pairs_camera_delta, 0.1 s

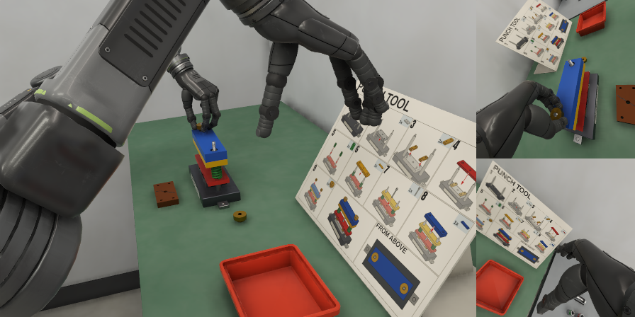R 85 -45 471, 7 91 40, 96 -17 22, 96, tips 15 -12 123, 21 106 124, 4 106 125, -13 107 122, -28 104 102. L -93 -85 1059, 7 91 40, -81 -18 56, 17, tips 21 -30 124, 24 -61 125, 4 -64 125, -10 -43 56, -22 -42 51. Base. Camera 483, -7 -91 -40

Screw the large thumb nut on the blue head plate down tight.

R: position x=+0 y=+0 z=+0 rotation rx=-0.1 ry=+0.0 rz=+0.0 | L: position x=+1 y=-1 z=+1 rotation rx=+0.1 ry=+0.4 rz=+0.2 grip=+2 thumb thumb_x=-1 thumb_y=+1 thumb_z=+0 index index_x=+0 index_y=-1 index_z=+0 middle middle_x=+0 middle_y=-2 middle_z=+0 ring ring_x=+0 ring_y=+0 ring_z=+0 little little_x=+0 little_y=+0 little_z=+0 | base forward=+0 left=+0 turn_left=+0.0
